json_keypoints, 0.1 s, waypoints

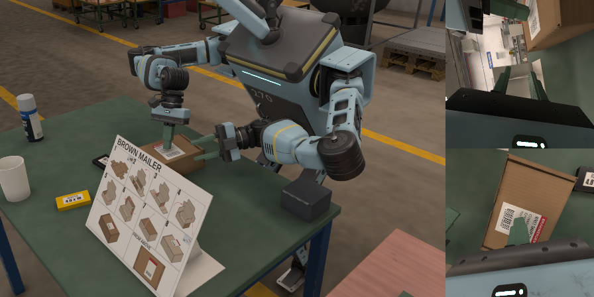R 521 -77 84, 33 17 -93, 45 -89 -1, 0. L 503 48 112, 90 -43 -13, 4 37 -93, 38. Base. Camera 1154 882 727, -58 -64 -50, -74 67 0
{"right": {"points": [481.6, -97.2, 195.1, 516.2, -67.6, 83.7, 525.3, -85.5, 83.5]}, "left": {"points": [395.6, 99.6, 127.3, 504.3, 59.1, 85.2, 501.8, 37.8, 138.7]}, "base": [0.0, 0.0, 0.000]}

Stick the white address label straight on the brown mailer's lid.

{"right": {"points": [482.0, -94.5, 183.0, 516.8, -64.9, 71.6, 525.8, -82.8, 71.5]}, "left": {"points": [402.4, 118.6, 140.8, 512.5, 86.9, 81.0, 509.0, 51.8, 170.0]}}
